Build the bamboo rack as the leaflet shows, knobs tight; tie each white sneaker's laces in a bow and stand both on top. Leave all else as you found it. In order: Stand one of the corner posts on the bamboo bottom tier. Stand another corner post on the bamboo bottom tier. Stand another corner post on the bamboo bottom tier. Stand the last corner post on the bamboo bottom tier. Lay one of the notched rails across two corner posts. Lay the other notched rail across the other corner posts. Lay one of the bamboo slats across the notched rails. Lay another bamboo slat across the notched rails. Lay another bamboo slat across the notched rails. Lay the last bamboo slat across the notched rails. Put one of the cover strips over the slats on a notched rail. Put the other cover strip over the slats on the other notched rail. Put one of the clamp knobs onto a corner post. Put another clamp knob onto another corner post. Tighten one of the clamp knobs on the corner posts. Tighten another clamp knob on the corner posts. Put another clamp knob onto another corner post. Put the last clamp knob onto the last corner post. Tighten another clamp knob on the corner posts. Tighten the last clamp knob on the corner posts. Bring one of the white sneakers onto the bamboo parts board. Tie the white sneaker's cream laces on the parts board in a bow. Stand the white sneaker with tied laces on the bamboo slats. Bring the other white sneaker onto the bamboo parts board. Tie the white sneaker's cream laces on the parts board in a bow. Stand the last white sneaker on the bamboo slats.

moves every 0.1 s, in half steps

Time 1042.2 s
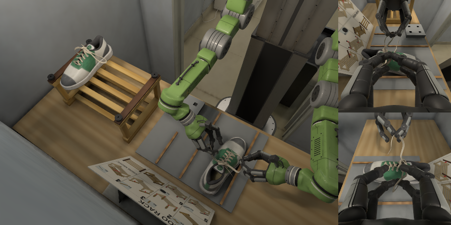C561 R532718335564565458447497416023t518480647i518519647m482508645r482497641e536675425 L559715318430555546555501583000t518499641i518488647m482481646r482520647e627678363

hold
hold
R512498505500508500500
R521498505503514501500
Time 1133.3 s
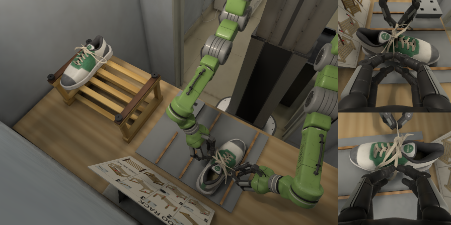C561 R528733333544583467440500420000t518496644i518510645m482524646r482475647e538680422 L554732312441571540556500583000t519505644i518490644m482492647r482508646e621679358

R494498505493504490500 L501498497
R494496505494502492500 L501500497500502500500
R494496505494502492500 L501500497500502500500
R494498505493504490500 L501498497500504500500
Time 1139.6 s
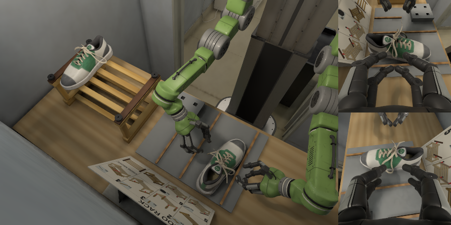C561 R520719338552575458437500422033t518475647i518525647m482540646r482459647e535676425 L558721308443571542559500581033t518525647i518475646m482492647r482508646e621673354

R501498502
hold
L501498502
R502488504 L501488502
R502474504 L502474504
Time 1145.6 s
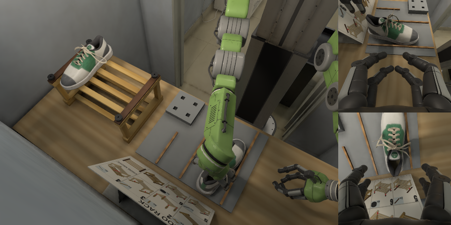C561 R528711309509599510574500432120t518432647i518568647m482568647r482432646e539653379 L587717302439571536551500586033t518525647i518475646m482492647r482508646e634669357

hold
hold
R498498505
hold
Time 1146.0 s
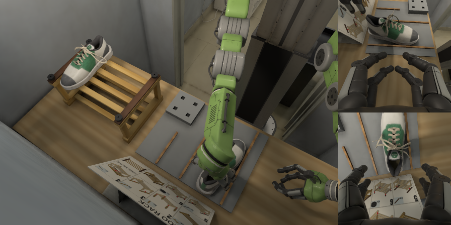C561 R528711309509599510574500432120t518432647i518568647m482568647r482432646e539653379 L587717302439571536551500586033t518525647i518475646m482492647r482508646e634669357

hold
R500500504 L500494504
Re500502500 L500486504e498492496
R500500504e498498501 L499478503e498484496
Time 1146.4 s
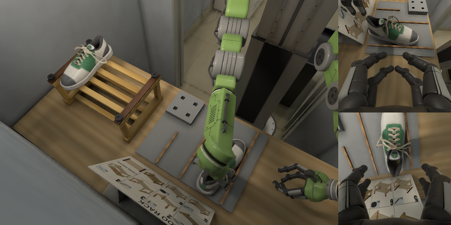C561 R528711309509599510574500432120t518432647i518568647m482568647r482432646e539654379 L587715302439571536551500586033t518525647i518475646m482492647r482508646e634668357

Re500494500 L499472503e499478494
Re497492499 L499470503e500476496
Re500492500 L500476504e498480496
Re500490500 L500484504e500486496
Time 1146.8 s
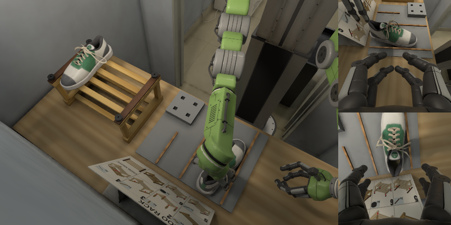C561 R528712309509599510574500432120t518432647i518568647m482568647r482432646e539652379 L587710302439571536551500586033t518525647i518475646m482492647r482508646e634664357

Re500492500 L499488503e500488496
Re500494500 L501486502e499488494
Re500494500 L499488503e498490496
Re497494499 L500490504e498492496
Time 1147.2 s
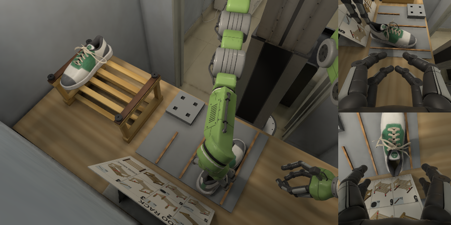C561 R528712309509599510574500432120t518432647i518568647m482568647r482432646e539651379 L587708302439571536551500586033t518525647i518475646m482492647r482508646e634661357

Re497494499 L500492504e498494496
L499490503e499490494
L499488503
L499492503500500500500
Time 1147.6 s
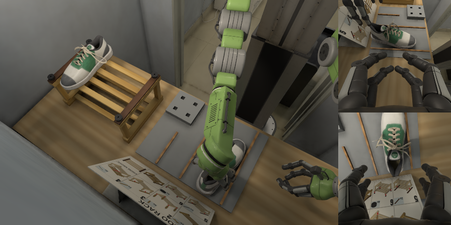C561 R528712310509599511574500432120t518432647i518568647m482568647r482432646e539650379 L587706302439571536551500586033t518525647i518475646m482492647r482508646e634659357

hold
hold
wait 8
Re499492498
hold
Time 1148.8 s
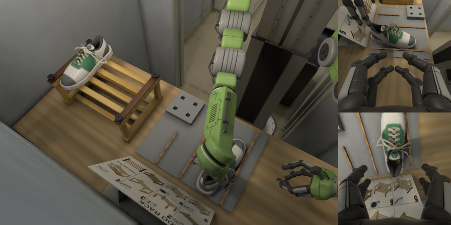C561 R528712309509599510574500432120t518432647i518568647m482568647r482432646e539650379 L587706302439571536551500586033t518525647i518475646m482492647r482508646e634659357

hold
hold
hold
R501520506t500497500i500503500m500503500r500497500
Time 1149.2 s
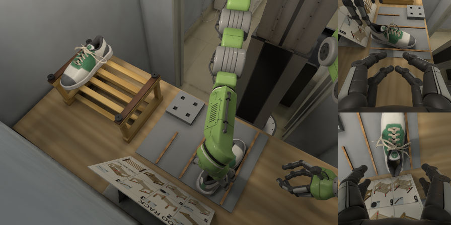C561 R528712309509599510574500432120t518432647i518568647m482568647r482432646e539649379 L587706302439571536551500586033t518525647i518475646m482492647r482508646e634659357

R505544509
R506562512
R506566512m500501500
R506566511
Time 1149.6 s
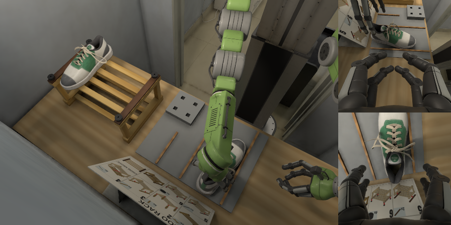C561 R529723311510599511574500432126t518429647i518571647m482571646r482429646e539655380 L587706302439571536551500586033t518525647i518475646m482492647r482508646e634659357

R505562509
R505552509
R505540509
R504532507
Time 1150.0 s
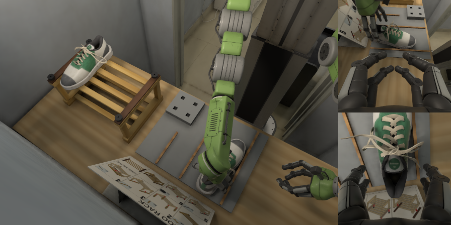C561 R530735312510599511574500432126t518429647i518571647m482571646r482429646e540659380 L587706302439571536551500586033t518525647i518475646m482492647r482508646e634659357

R502530508
R502528508
R502526508
R501516506
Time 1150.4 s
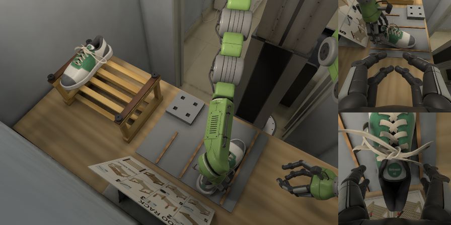C561 R530741312509599511574500432126t518429647i518571647m482571646r482429646e540661380 L587706302439571536551500586033t518525647i518475646m482492647r482508646e634659357

hold
hold
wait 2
Rt500503500i500498500m500497500r500503500
Rt500509500i500492500m500491500r500509500
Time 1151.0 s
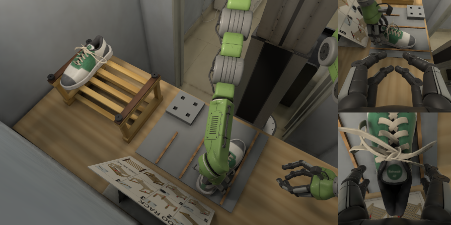C561 R531742313509599510574500432125t518429647i518571647m482571646r482430646e540661380 L587706302439571536551500586033t518525647i518475646m482492647r482508646e634659357

Rt500512500i500489500m500488500r500512500
Rt500510500i500489500m500488500r500512500
Rt500507500i500489500m500488500r500512500
Rt500504500i500489500m500488500r500512500
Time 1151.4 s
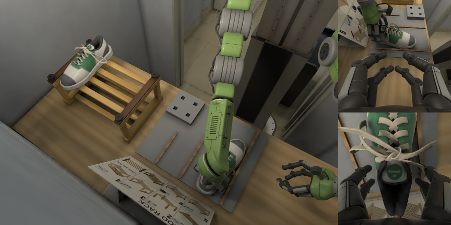C561 R531742313509599510574500432099t518443647i518557647m482556647r482444647e540661380 L587706302439571536551500586033t518525647i518475646m482492647r482508646e634659357

Rt500504500i500489500m500488500r500512500
Rt500506500i500489500m500488500r500512500
Rt500508500i500489500m500488500r500512500
Rt500509500i500489500m500501500r500500501
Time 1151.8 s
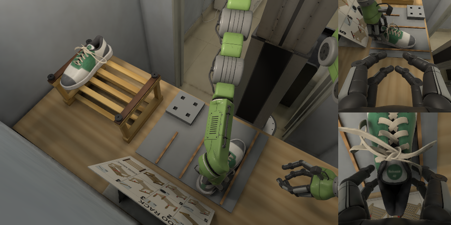C561 R531742313509599510574500432078t518450647i518544647m482545647r482455647e540661380 L587706302439571536551500586033t518525647i518475646m482492647r482508646e634659357

Rt500509500i500494500m500501500r500499500
Rt500499500i500500499m500499500r500501500
Rt500509499i500483497m500481498r500518498
Rt500521497i500466492m500465493r500535493
Rt500532493i500454485m500453486r500547486
Ri500454485m500453486r500547486
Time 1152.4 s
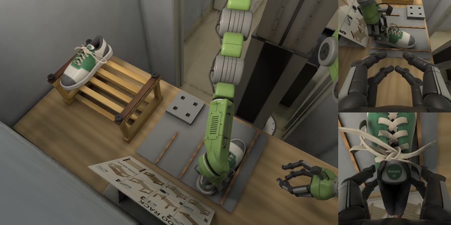C561 R531742313509599510574500432069t518455646i518541646m482543646r482457647e540661380 L587706302439571536551500586033t518525647i518475646m482492647r482508646e634659357

Rt500532493r500547485
hold
Rm500453485
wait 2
R500496504
R501482506503500496500
R501466506507500492500
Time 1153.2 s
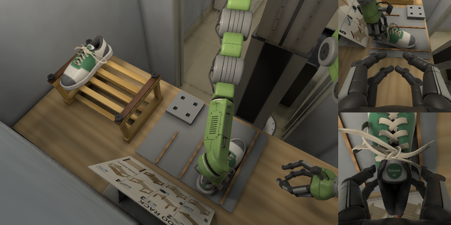C561 R531741313511599512574500433069t518456646i518540646m482543646r482457646e540661380 L587706302439571536551500586033t518525647i518475646m482492647r482508646e634659357

R500454504509500491500
R500450504509500491500
R502452508511500490500
R500454509510500493500e487462480
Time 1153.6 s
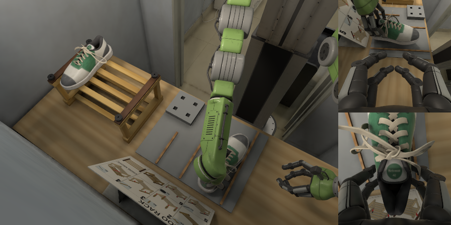C561 R531732313517597518574500432069t518456646i518540646m482543646r482457646e537650375 L587706302439571536551500586033t518525647i518475646m482492647r482508646e634659357

R501470511506500495500
R502488512
hold
hold
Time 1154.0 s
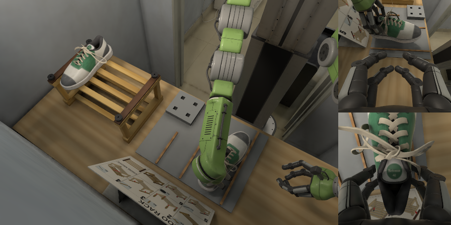C561 R531730313518596520574500432069t518456646i518540646m482543646r482457646e537649374 L587706302439571536551500586033t518525647i518475646m482492647r482508646e634659357

R500494509502500499500
Re499496498
hold
hold
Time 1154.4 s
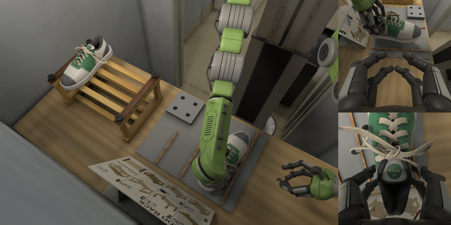C561 R531730313518596520574500432069t518456646i518540646m482543646r482457646e537650374 L587706302439571536551500586033t518525647i518475646m482492647r482508646e634659357

hold
hold
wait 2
R498474519503506496500e499544523
R496454531503514496500
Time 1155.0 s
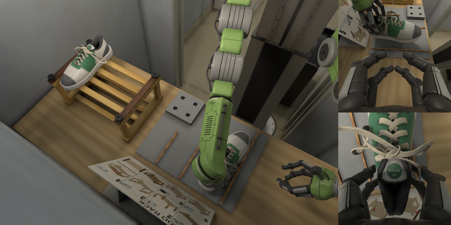C561 R531728313519596520573500431069t518456646i518540646m482543646r482457646e537653375 L587706302439571536551500586033t518525647i518475646m482492647r482508646e634659357

R490436546502518499500
R485424553504522498500
R479418556503526496500
R471420553503528496500
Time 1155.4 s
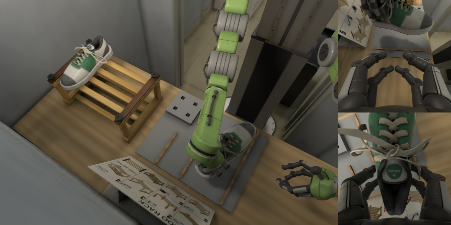C561 R528714323522596516561499421069t518456646i518540646m482543646r482457646e536661387 L587706302439571536551500586033t518525647i518475646m482492647r482508646e634659357

R459428551505530497500
R446434548505532497500
R438440546504532498500
R434442546504534498500
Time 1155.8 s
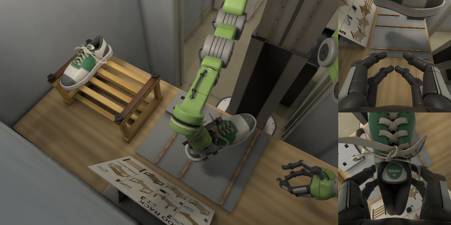C561 R518700332526596511542499409069t518456646i518540646m482543646r482457646e532652396 L587706302439571536551500586033t518525647i518475646m482492647r482508646e634659357

R432446547503534496500
R430448547503536496500
R431454549502536499500
R434460550502538499500
